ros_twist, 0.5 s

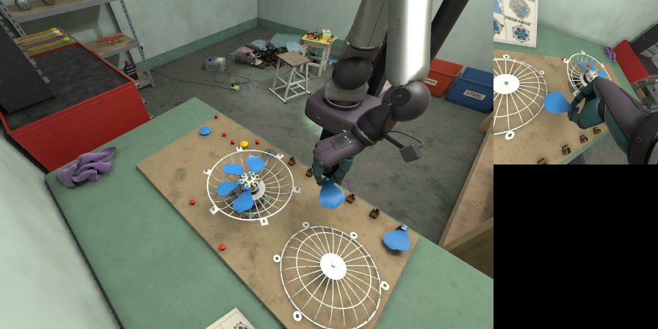R 429 157 168, 3 4 -100, 75 -66 -1, 3, tips 15 32 124, 16 56 125, 6 45 64, -10 43 57, -22 42 51. Base. Camera 795 263 626, -45 -48 -76, -70 71 -3

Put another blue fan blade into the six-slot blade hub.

twist: {linear: {x: 0.117, y: -0.147, z: -0.007}, angular: {x: 0.07, y: -0.01, z: 0.83}}
gripper: {position: 0.000}
thumb: {thumb_x: 0.000, thumb_y: 0.000, thumb_z: 0.000}
index: {index_x: 0.000, index_y: 0.000, index_z: 0.000}
middle: {middle_x: 0.000, middle_y: 0.001, middle_z: -0.002}
ring: {ring_x: 0.000, ring_y: 0.000, ring_z: 0.000}
little: {little_x: 0.000, little_y: 0.000, little_z: 0.000}
cmd_vel: {linear: {x: 0.000, y: 0.000}, angular: {z: 0.000}}
